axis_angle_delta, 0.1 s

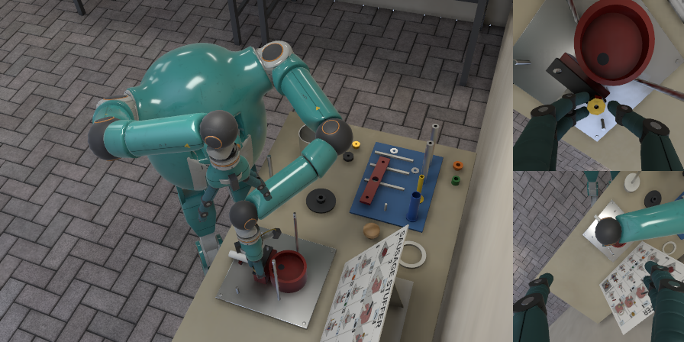R 501 -66 451, 0 0 -100, 0 100 0, 126, tips 0 -75 146, 12 74 147, -12 74 147. L 457 -32 78, 6 2 -100, 99 -9 6, 25, tips 0 21 145, 12 -21 147, -12 -20 146. Base. Camera 1247 -220 1463, -61 18 -77, 38 92 -10

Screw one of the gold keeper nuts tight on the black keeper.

right position: 0.0 0.0 0.0
left position: 0.0 0.1 0.0; rotation: -0.07 -0.02 1.00 29.6; thumb: 0.0 -0.1 0.0; index: 0.0 0.0 0.0; middle: 0.0 0.0 0.0
base: 0.0 0.0 0.0
